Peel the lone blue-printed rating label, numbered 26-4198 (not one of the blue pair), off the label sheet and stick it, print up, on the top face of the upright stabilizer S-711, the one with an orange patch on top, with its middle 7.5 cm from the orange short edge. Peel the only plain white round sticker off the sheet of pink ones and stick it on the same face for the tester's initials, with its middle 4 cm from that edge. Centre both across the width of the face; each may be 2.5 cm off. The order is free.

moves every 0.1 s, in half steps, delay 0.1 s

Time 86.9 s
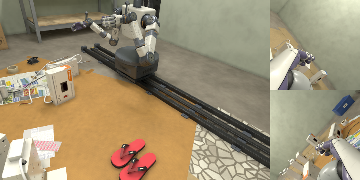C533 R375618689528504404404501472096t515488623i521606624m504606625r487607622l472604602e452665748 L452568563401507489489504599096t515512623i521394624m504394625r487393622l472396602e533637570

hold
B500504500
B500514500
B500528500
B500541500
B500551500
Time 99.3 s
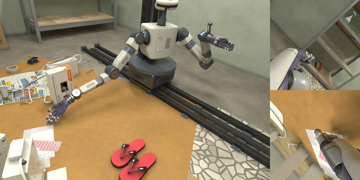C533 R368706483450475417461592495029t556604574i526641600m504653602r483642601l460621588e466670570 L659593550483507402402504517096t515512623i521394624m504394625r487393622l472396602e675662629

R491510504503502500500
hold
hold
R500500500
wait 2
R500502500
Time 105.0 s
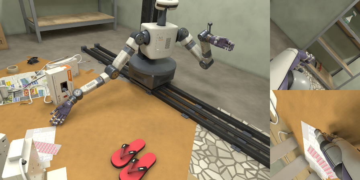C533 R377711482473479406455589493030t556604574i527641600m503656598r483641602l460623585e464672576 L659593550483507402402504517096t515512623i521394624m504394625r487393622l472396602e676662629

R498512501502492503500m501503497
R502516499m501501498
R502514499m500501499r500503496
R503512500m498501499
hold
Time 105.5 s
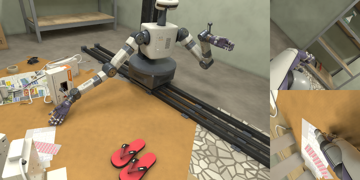C533 R377712482481480404453588491029t556604574i527641600m507654601r483642602l460623585e460668573 L659593550483507402402504517096t515512623i521394624m504394625r487393622l472396602e675662629

Rm496502497r500504494
Rr499505493
Rm495503497r499505492
Rr499506492
Rm494503497r499506491
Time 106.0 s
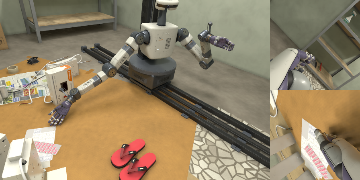C533 R377712482482481404453588491029t556604574i527641600m507653602r483641603l460623585e460667573 L659593550483507402402504517096t515512623i521394624m504394625r487393622l472396602e675662629

Rm494501498r499506491
Rm494500499r499506490
Rm494502496
R503508500m497504494r498506489
R503508498m498505493r498505492
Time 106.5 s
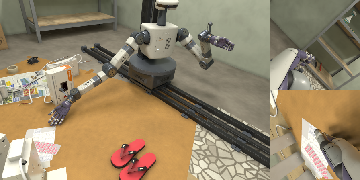C533 R377712482482480404453588491028t556604574i527641600m502651605r484642600l460623585e460667573 L659593550483507402402504517096t515512623i521394624m504394625r487393622l472396602e675662629

R507510495m499505493r498506491
R510510493m500505492r497505493
R511510492m500505492r497505494
R513512491m500504492r496505495
R514512488r494505496
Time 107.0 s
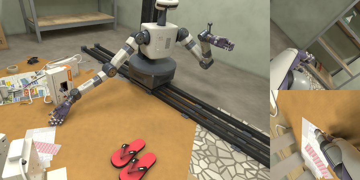C533 R378712480481481404452587492029t556604574i527641600m504653603r485644595l460623585e461667572 L659593550483507402402504517096t515512623i521394624m504394625r487393622l472396602e675662629

R517512486m498502495
R520512483m496504493r493505496
R525512480m495501498r493504496
R525512477m494500500r492504496
R529514475m493499502r492503497
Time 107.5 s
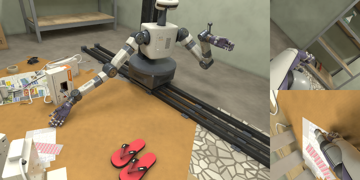C533 R380712477481481404451587492030t556604574i527642600m508657595r485645596l460623585e462667570 L659593550483507402402504517096t515512623i521394624m504394625r487393622l472396602e675662629

R529514475m492499503r492502499
R525516480m492497505r492503497
Rm491497505r492505493
Rm491498503r492508489
Rm490498503r493506491
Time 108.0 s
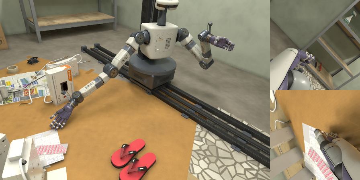C533 R384712472481481404451587493030t556604574i527642600m508656598r483643601l460623585e464666567 L659593550483507402402504517096t515512623i521394624m504394625r487393622l472396602e675662629

Rm489497504r493506491
Rm490496504r494507490
Rm490497503
Rm491497503r496508489
hold
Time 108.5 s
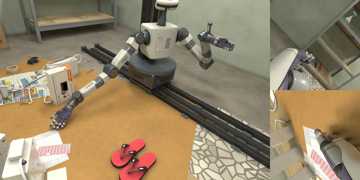C533 R384712472482480404451587492030t556604574i527642599m505655600r480642600l460623585e464666567 L659593550483507402402504517096t515512623i521394624m504394625r487393622l472396602e675662629

Rm491496504r497509489
Rr498508490
Rr498509489
Rm491495505r498509487
Rr499510487
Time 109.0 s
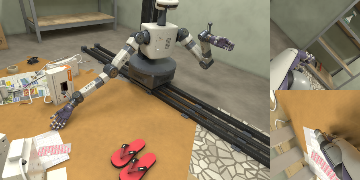C533 R384712472482480404451587491030t556604574i527642599m504655600r480643600l460623585e464666567 L659593550483507402402504517096t515512623i521394624m504394625r487393622l472396602e675662629

Rm499499501r498510486
Rm507502498
Rm505503498
Rm505502498r495510486
hold
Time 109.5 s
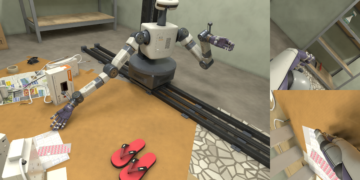C533 R384712471482480404453588491029t556604574i527642599m502653603r484644599l460623585e464666567 L659593550483507402402504517096t515512623i521394624m504394625r487393622l472396602e675662629

Rm502501499r494510485
Rm501503497
R505514504
Rm500502497r494510484
Rr494508488
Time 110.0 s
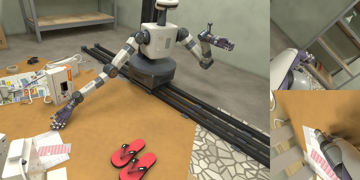C533 R384711471482480404453588490029t556604574i527642599m505653603r484644599l460623585e464666567 L659593550483507402402504517096t515512623i521394624m504394625r487393622l472396602e675662629

Rr494507488
Rm500501498r493509484
Rm500502497r493506489
Rr493506489
Rm500503497r493509483
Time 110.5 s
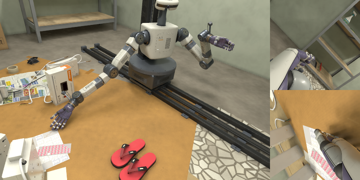C533 R384711472482479404452587490028t556604574i527642599m505651605r483645598l460623585e464667567 L659593550483507402402504517096t515512623i521394624m504394625r487393622l472396602e675662629

Rr493509483
Rm500503496r493509484
Rm500502497r493507486
Rm500500499r493508487
Rm500499501
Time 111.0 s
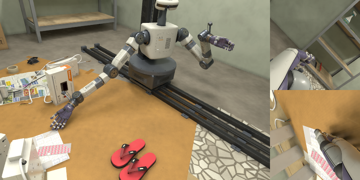C533 R384711472482479404452587490029t556604574i527642599m505654601r483644596l460623585e464667567 L659593550483507402402504517096t515512623i521394624m504394625r487393622l472396602e675662629

Ri500502497r493508489
hold
Rr493508490
hold
Rr493508491
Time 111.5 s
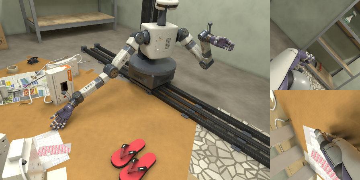C533 R384711472482479404452587490029t556604574i527641600m505653602r482644595l460623585e464667567 L659593550483507402402504517096t515512623i521394624m504394625r487393622l472396602e675662629

hold
R507514500
R512514496500496497500r494507491
R519514492500494497500r494507491
R525514487500492497500
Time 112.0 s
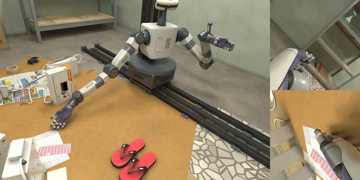C533 R384711471482480404452587491029t556604574i527641600m505653602r483645597l460623585e464666567 L659593550483507402402504517096t515512623i521394624m504394625r487393622l472396602e675662629

R530514484500492497500
R535514483499492496500r490506491
R535514483499494496500r489506491
R537514483499492496500r488506491
R538514485499492496500
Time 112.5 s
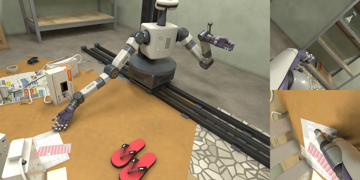C533 R390711467488481403452587489029t556604574i527641600m505653602r486646596l460623585e466667566 L659593550483507402402504517096t515512623i521394624m504394625r487393622l472396602e675662629

R538516488499492496500r488506492
R536516489499492496500r487505492
R534516493499492496500r487505492
R528516495
Rr486504492
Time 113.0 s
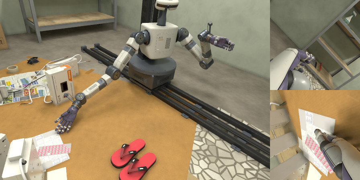C533 R397711464494480402452587485029t556604574i527641600m505653602r484646596l460623585e469671567 L659593550483507402402504517096t515512623i521394624m504394625r487393622l472396602e675662629

R512516499
hold
hold
Rr486505492
hold
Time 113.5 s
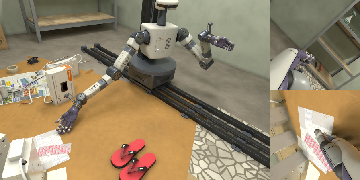C533 R399711464495480402452587485029t556604574i527641600m505653602r483645597l460623585e470671568 L659593550483507402402504517096t515512623i521394624m504394625r487393622l472396602e675662629

hold
hold
Rr486505491
hold
R508516501500500493500r486505490
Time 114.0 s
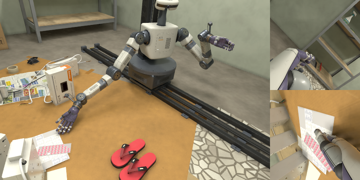C533 R399711464495480402452587485029t556604574i527641600m505653602r483646597l460623585e470671568 L659593550483507402402504517096t515512623i521394624m504394625r487393622l472396602e675662629

R510512500495508486500
R513508501488518479500r487505491
R512506499485524476500
R509504499485526476500
R506500498487526478500r491505491
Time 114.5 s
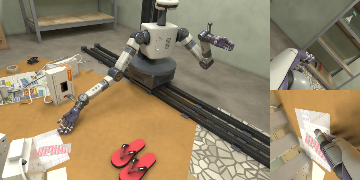C533 R399710464483475405459590484029t556604574i527641600m505653602r478646596l460623585e473674568 L659593550483507402402504517096t515512623i521394624m504394625r487393622l472396602e676662629

R504498499485526479500r494505491
R502496499485526479500r498503495
R500496497485526479500r500501497
R496494498483528480500r501501498
R495492496485528482500r507499502
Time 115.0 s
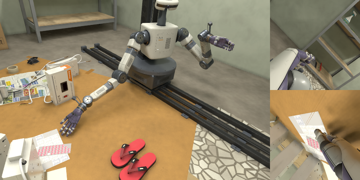C533 R398709464457470415471594481029t556604574i527642600m505653602r472648592l460623585e482676564 L659593550483507402402504517096t515512623i521394624m504394625r487393622l472396602e676662629

R493494497485528482500r508499503
R493494497486526480500r507499502
R493496497486526480500
R494496495487526482500
R492498496487526482500r501500500
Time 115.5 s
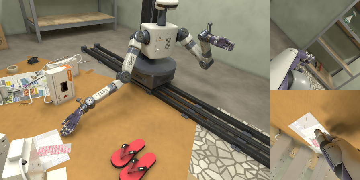C533 R396708464434469432482595474029t556604574i527642600m505653602r482645597l460623585e490671553 L659593550483507402402504517096t515512623i521394624m504394625r487393622l472396602e675661629

R492496496486526483500
R496498498490516490500
R497500500497506495500
hold
hold
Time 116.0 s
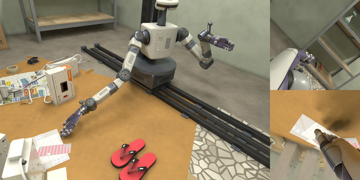C533 R394707464421472446488594468029t556604574i527642599m505653602r483645597l460623585e490665548 L659593550483507402402504517096t515512623i521394624m504394625r487393622l472396602e675662629

hold
R500500500
R498500501 B501500500
R496500505 B503501500
R493500507 B505502500
